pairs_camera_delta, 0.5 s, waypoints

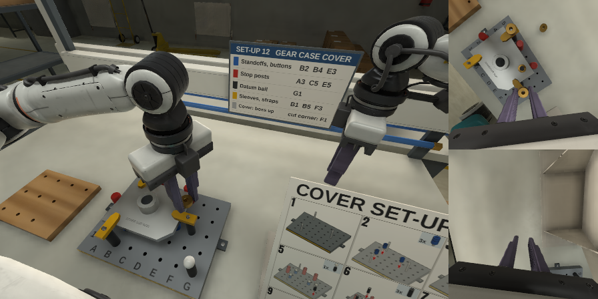R 241 53 434, 0 74 67, -51 58 -64, 27. L -81 108 417, 0 73 68, 70 -49 53, 27. Base. Camera 500, 0 -74 -67

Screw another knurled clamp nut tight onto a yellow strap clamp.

R: position x=+0 y=+0 z=+0 | L: position x=-1 y=+24 z=+4 rotation rx=-0.6 ry=-4.3 rz=-4.0 grip=-27 | base forward=+0 left=+0 turn_left=+0.0
